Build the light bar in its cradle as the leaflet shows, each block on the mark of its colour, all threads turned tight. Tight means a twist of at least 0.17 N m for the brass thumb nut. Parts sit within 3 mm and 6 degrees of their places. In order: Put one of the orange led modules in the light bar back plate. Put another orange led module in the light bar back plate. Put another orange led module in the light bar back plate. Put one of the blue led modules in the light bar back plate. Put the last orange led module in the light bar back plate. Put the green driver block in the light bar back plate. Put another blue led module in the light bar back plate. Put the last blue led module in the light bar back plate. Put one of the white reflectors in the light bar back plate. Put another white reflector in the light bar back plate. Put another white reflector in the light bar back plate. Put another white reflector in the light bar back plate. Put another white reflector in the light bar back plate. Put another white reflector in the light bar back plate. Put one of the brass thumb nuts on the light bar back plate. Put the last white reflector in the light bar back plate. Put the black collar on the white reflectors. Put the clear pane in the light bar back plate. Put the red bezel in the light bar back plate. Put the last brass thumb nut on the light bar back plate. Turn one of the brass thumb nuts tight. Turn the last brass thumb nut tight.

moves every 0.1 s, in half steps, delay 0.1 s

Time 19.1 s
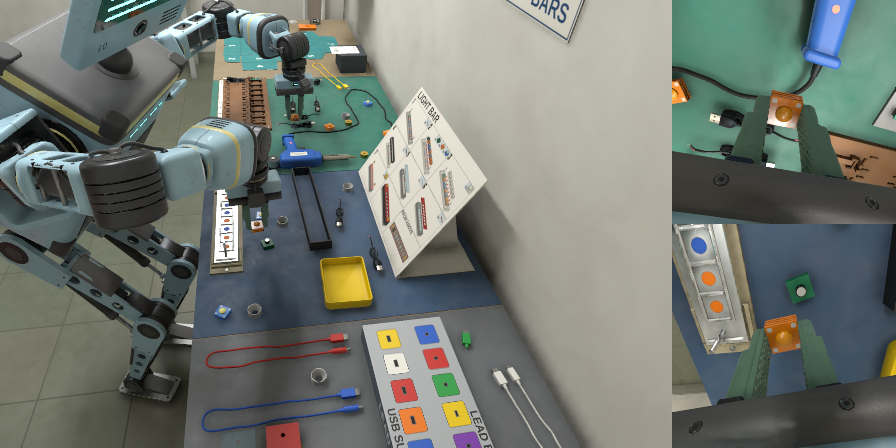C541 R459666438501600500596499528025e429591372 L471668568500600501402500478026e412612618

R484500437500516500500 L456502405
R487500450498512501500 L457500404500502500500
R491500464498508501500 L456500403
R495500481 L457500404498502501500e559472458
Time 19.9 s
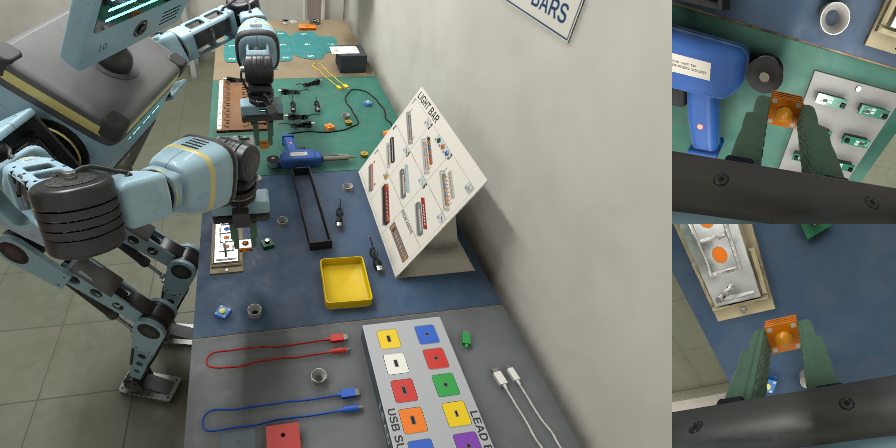C541 R456666424500600500599500516025e418592359 L452668526500600501402500480026e435602602

L455500404
L456500403499502498500
L457500404
L459500406e546482392
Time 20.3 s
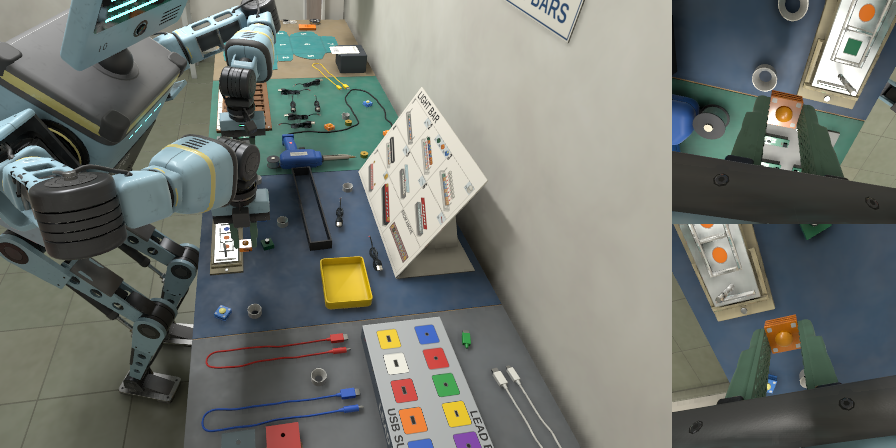C541 R456666424500600500599500516025e418592359 L443668505500600501402500482026e449597583

L458500409498502501500e535482388
L465500421
L472498441
L486500468
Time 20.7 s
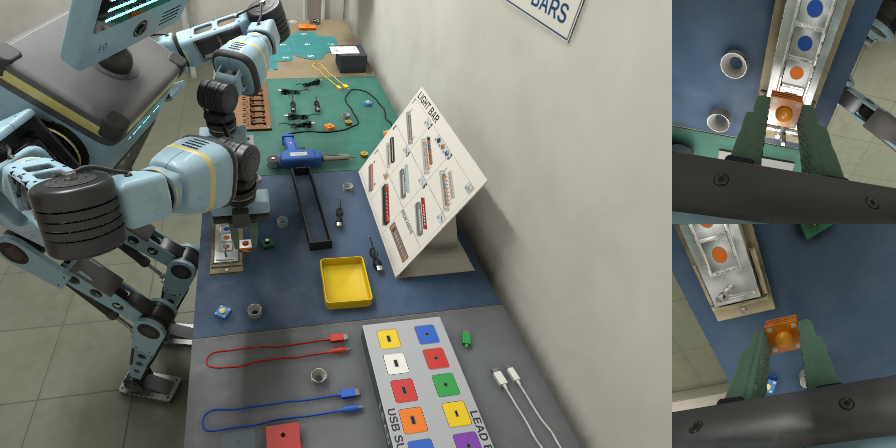C541 R456666424500600500599500516025e418592359 L434668487500600501401500483026e457594560

L496500491
L500500500
hold
L500504500
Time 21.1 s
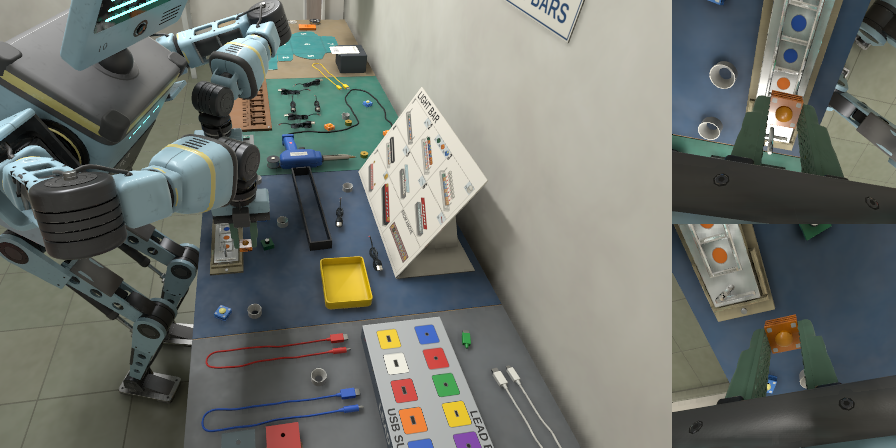C541 R456666424501600500599500516025e418592359 L433668485500600500401500483026e458594555

L502522499500502500500
L502544499500504500500
L502550499
L500546500
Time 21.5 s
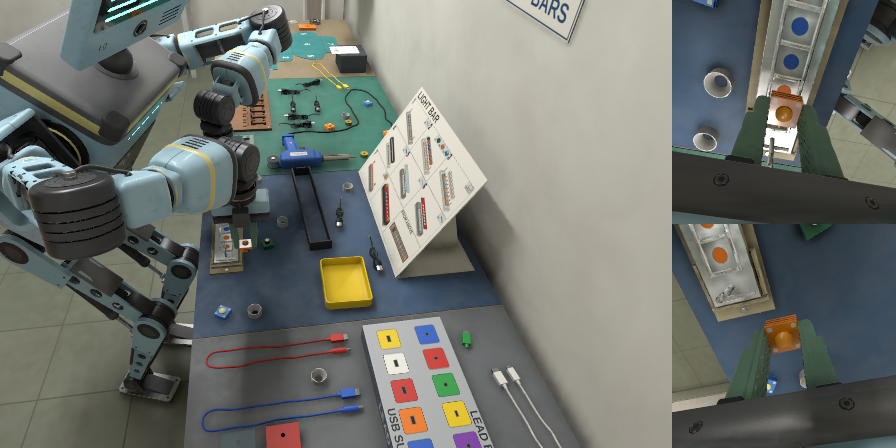C541 R456666424501600500599500516025e418592359 L433674484500600500401500485026e459597554

L500532500e504514492
L500520500
L500510500
L500504500500500500511
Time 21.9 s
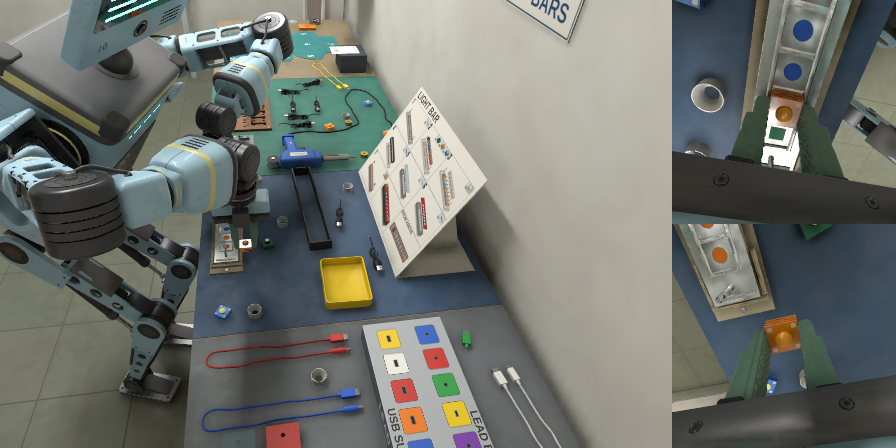C541 R456666424501600500599500516025e418592359 L433681484500600500401500485026e460601552

hold
hold
hold
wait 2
R490500510 L501474502
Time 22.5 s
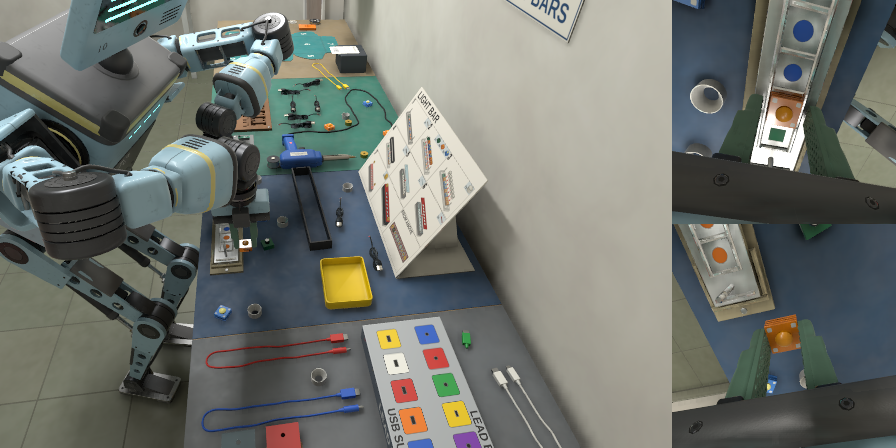C541 R456666424501600500599500516025e418592359 L433681484500600500401500485037e461601552

R479500521 L506448508
R467500533 L521442531
R459502541e514484522 L538452559
R458502544 L549472578
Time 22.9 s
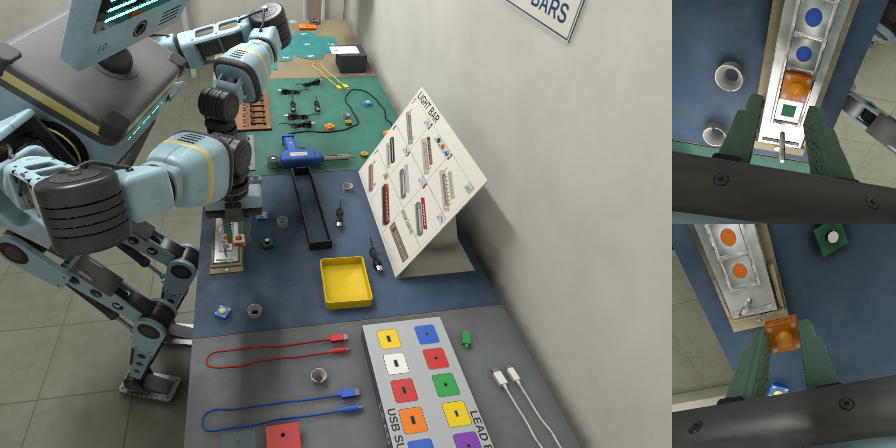C541 R450667429501600500599499516025e420591361 L437671489500600500401500485037e459597558

R460502540 L553490586e462502602
R469502531 L557500588e457508598
R477500523 L555500586
R487500512 L557500588
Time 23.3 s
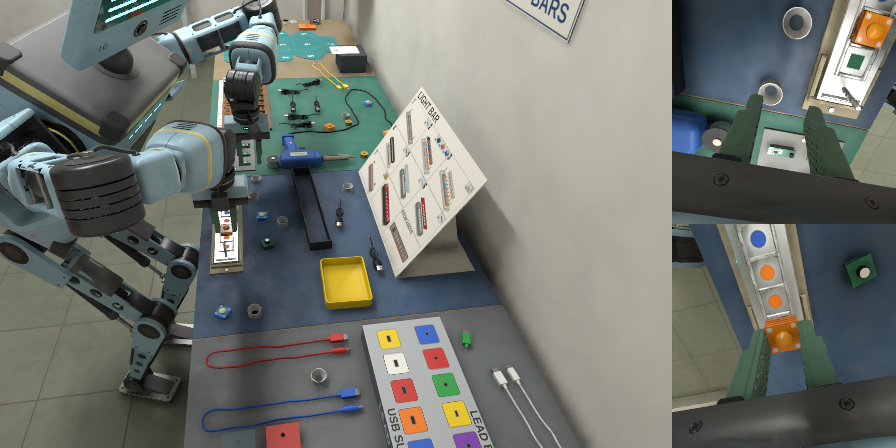C541 R443667437501600500599499516025e423589366 L448669507499600500401499485037e450597580

L557500588
L555500586
L555500586e449512559
L555500586
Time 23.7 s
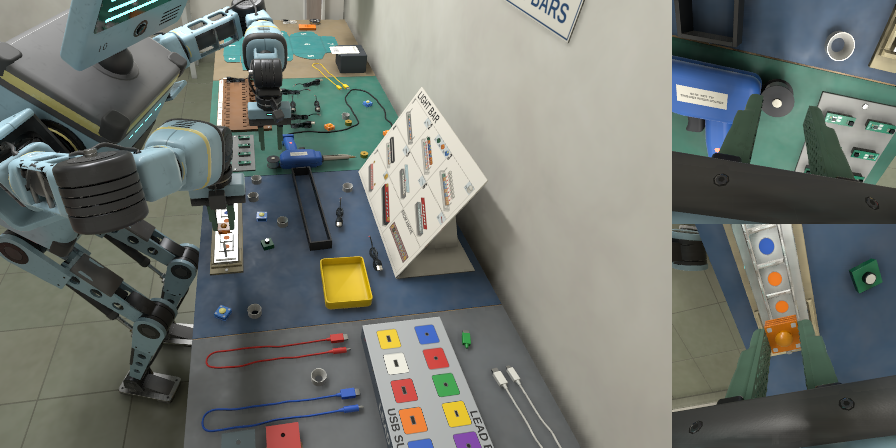C541 R442667438500600500599500516025e424588367 L460669526499600500401499485037e439602598

L557500588
L557502588
L555500586
L555500586e473508521
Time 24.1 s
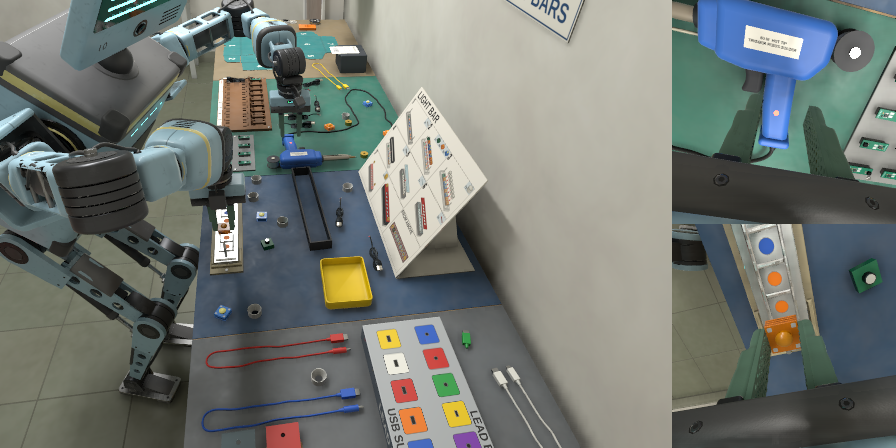C541 R442667438500600500599500516025e424588367 L472669546499600500401499485037e430606607

L555500586e478506517
L557498585e484506512
L557500588502498499500e494506505
R500500500 L557502588e497506502
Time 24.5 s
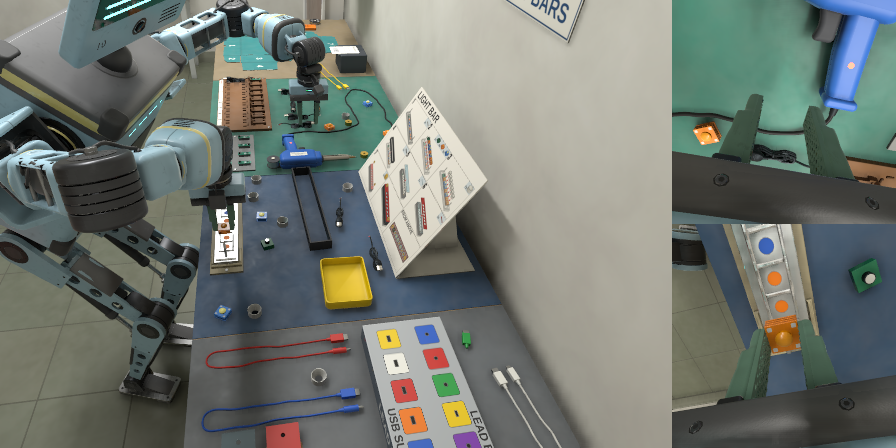C541 R442667438500600500599500516025e424588367 L485669564499600500401499485037e425607611

L555502586e502502499
L556506583
L554512577
L536528553
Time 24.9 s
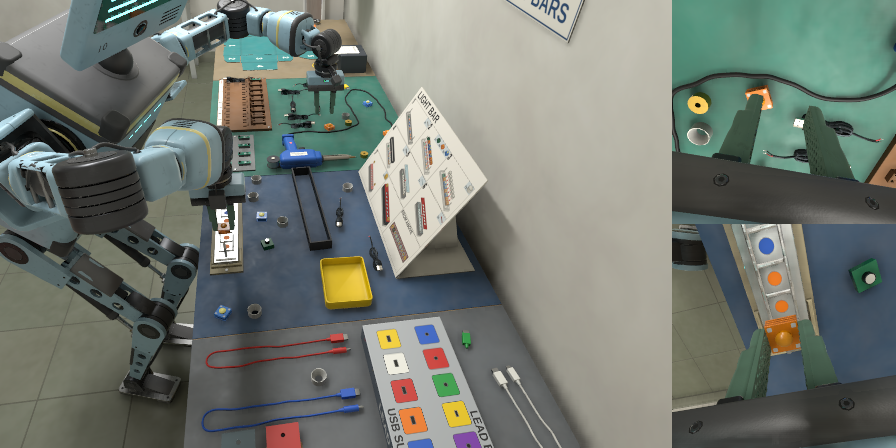C541 R442667438501600500599500516025e424588367 L496670583499600500401499484037e425608611

L518538527
L506526508
L500510500
hold
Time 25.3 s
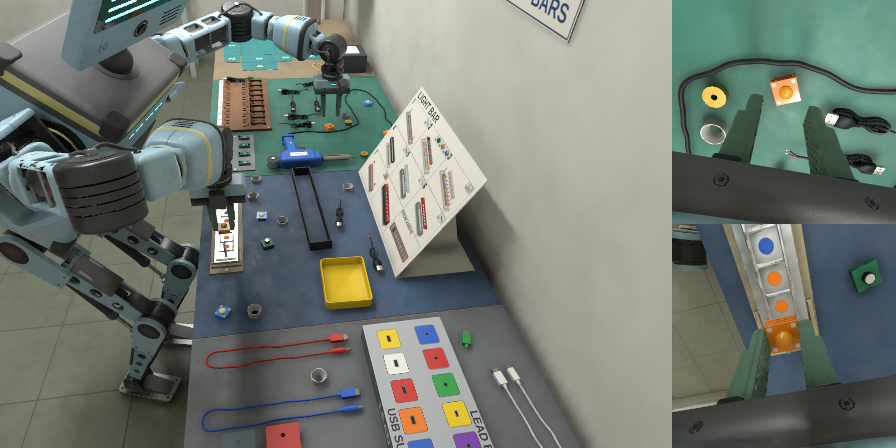C541 R442667438500600500599500516025e424588367 L500675589499600500401499484037e427610610

hold
R498526501 L502510499500474500500
R497550502 L502522499500448500500
R497556502 L500530497500440500500
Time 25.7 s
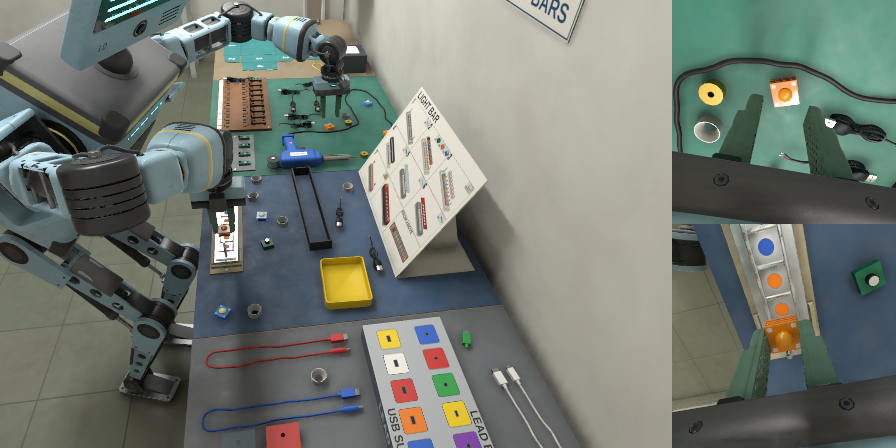C541 R441671438500600500599500516025e424589367 L500677589499600501404500471037e427611610

R498548501502500499500e512520503 L499530498500444500500e506502498
R497534500 L500532500500466500500
R499520498 L500530500500488500500
R500510500 L500524500
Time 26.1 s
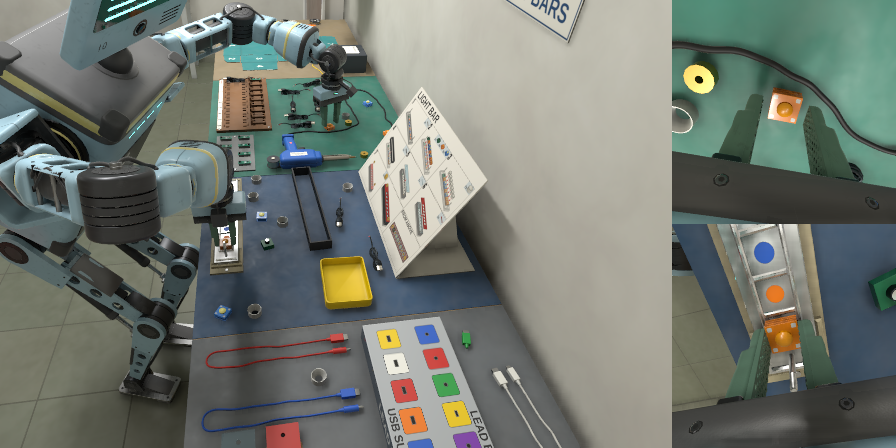C541 R441680438501600500599499516025e427594368 L500684588499600500418500442037e428612609

R502506499500500500511 L500510500500500500484
L500504500
hold
hold
